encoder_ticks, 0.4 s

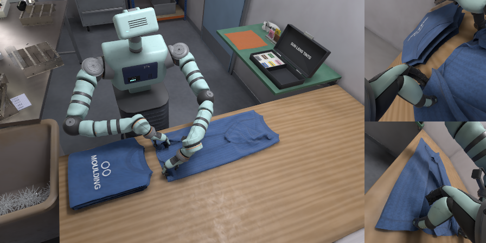R joints 73 44 -67 111 78 -64 35, 458 7 14, 0 0 -100, 41 91 0, 36, tips 12 13 105, 18 62 106, 4 62 105. L joints 80 27 -55 56 116 -75 -29, 617 7 16, 0 0 -100, -11 99 0, 35, tips 12 -15 104, 18 -63 105, 4 -62 105. Torso joints 174. Base. Camera 1125 -154 985, -61 25 -75, 34 94 3
2881,2549,1284,3316,2940,1323,2451,36,12,13,105,18,62,106,4,62,105,2960,2354,1420,2684,3366,1191,1724,35,12,-15,104,18,-63,105,4,-62,105,174,0,0,2048

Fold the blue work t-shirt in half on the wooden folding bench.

2881,2540,1281,3305,2937,1324,2447,22,12,20,105,18,53,106,4,54,105,2956,2356,1420,2679,3366,1188,1718,23,12,-21,104,18,-55,106,4,-55,105,174,0,0,2048
